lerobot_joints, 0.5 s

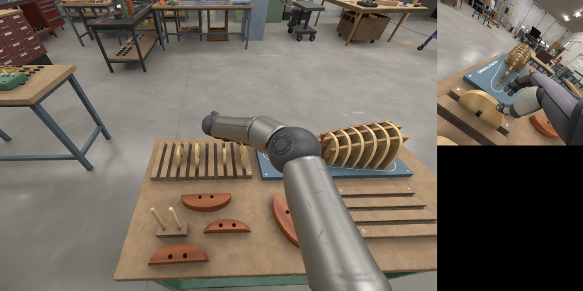R joints 106 2 41 59 -92 -87 146, 631 -125 140, 29 -18 -94, -1 -98 19, 26, tips 12 19 105, 20 58 106, 5 58 106, -8 34 55. Torso joints 833. Base. Camera 132 -4 647, 69 -2 -72, -3 -100 0
{"j1.pos": 106.1, "j2.pos": 1.6, "j3.pos": 41.4, "j4.pos": 58.6, "j5.pos": -92.3, "j6.pos": -87.2, "j7.pos": 146.4, "grip.pos": 33, "thumb_x.pos": 12.4, "thumb_y.pos": 19.4, "thumb_z.pos": 105.0, "index_x.pos": 20.2, "index_y.pos": 58.4, "index_z.pos": 105.9, "middle_x.pos": 5.2, "middle_y.pos": 58.5, "middle_z.pos": 105.5, "ring_x.pos": -8.3, "ring_y.pos": 33.9, "ring_z.pos": 55.0, "t1.pos": 833.2, "forward.pos": 0.0, "left.pos": 0.0, "turn_left.pos": 0.0}

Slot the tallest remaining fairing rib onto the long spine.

{"j1.pos": 101.1, "j2.pos": 0.0, "j3.pos": 38.9, "j4.pos": 55.8, "j5.pos": -93.2, "j6.pos": -84.2, "j7.pos": 148.2, "grip.pos": 33, "thumb_x.pos": 12.6, "thumb_y.pos": 19.3, "thumb_z.pos": 105.0, "index_x.pos": 20.2, "index_y.pos": 58.5, "index_z.pos": 105.9, "middle_x.pos": 5.2, "middle_y.pos": 58.6, "middle_z.pos": 105.5, "ring_x.pos": -8.8, "ring_y.pos": 33.7, "ring_z.pos": 55.1, "t1.pos": 833.2, "forward.pos": 0.0, "left.pos": 0.2, "turn_left.pos": 0.0}
